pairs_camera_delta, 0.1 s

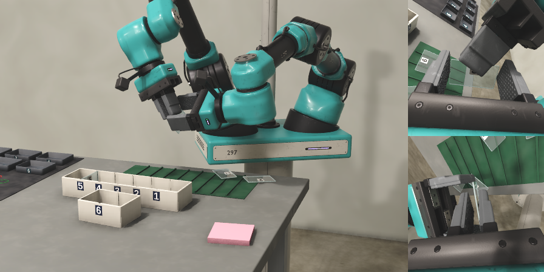R -78 -57 1438, 41 91 -6, -73 37 58, 12. L -58 -55 1435, -91 8 40, 26 -62 74, 69. Camera 445, 0 -97 -24

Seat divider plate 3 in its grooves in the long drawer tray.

R: position x=+0 y=+0 z=+0 grip=-12 | L: position x=+0 y=+0 z=+0 grip=-6
